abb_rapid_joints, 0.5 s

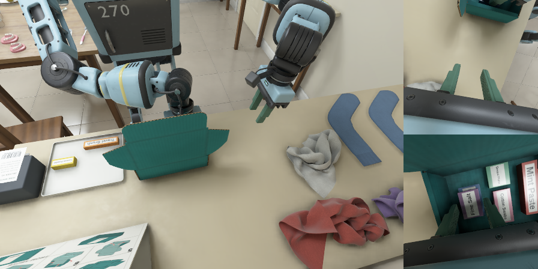R joints 77 -5 -79 74 41 -89 74, 481 100 56, 26 1 -97, 2 -100 0, 48. L joints 96 53 -77 91 91 -88 -54, 518 305 193, -2 -17 -99, -100 1 2, 40. Torso joints 468. Base. Camera 869 43 627, -57 16 -80, 24 97 2
T_ROB_R: MoveAbsJ [76.5,-5.3,-79.1,73.6,41.1,-88.6,73.5], vmax, fine, tool0;
T_ROB_R: g_MoveTo 48.3;
T_ROB_L: MoveAbsJ [95.8,53.2,-76.8,91.2,91.1,-88.3,-53.5], vmax, fine, tool0;
T_ROB_L: g_MoveTo 40.1;
Set_torso [468.0];
Set_base [0.0,0.0,0.0];

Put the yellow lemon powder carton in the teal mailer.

T_ROB_R: MoveAbsJ [80.3,9.0,-75.0,94.9,48.9,-94.0,62.2], vmax, fine, tool0;
T_ROB_R: g_MoveTo 42.3;
T_ROB_L: MoveAbsJ [95.6,53.2,-76.8,91.1,91.1,-88.2,-53.6], vmax, fine, tool0;
Set_torso [468.9];
Set_base [0.1,0.1,0.0];
